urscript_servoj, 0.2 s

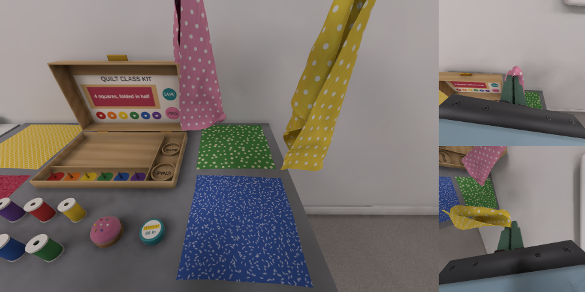R joints 163 38 -66 87 88 -99 -42, 541 -203 1269, 73 17 -66, 67 1 74, 2. L joints 157 13 -71 70 59 -89 42, 662 73 1263, 88 0 -47, -9 -98 -16, 2. Torso joints 267. Base. Head 0 40. Camera 241 0 1177, 77 0 -64, 0 -100 0
servoj([2.8496, 0.6587, -1.1580, 1.5271, 1.5298, -1.7354, -0.7368]) # right
rq_move(251) # right
servoj([2.7476, 0.2256, -1.2462, 1.2133, 1.0324, -1.5602, 0.7246]) # left
rq_move(251) # left
set_torso([0.267])
set_base([0.000, 0.000, 0.0000])
set_head([0.0001, 0.6966])

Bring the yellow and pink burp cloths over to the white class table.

servoj([2.8537, 0.6601, -1.1557, 1.5337, 1.5313, -1.7382, -0.7312]) # right
rq_move(255) # right
servoj([2.7506, 0.2301, -1.2444, 1.2240, 1.0334, -1.5654, 0.7283]) # left
rq_move(255) # left
set_base([-0.005, 0.001, 0.0000])
set_head([0.0001, 0.6940])
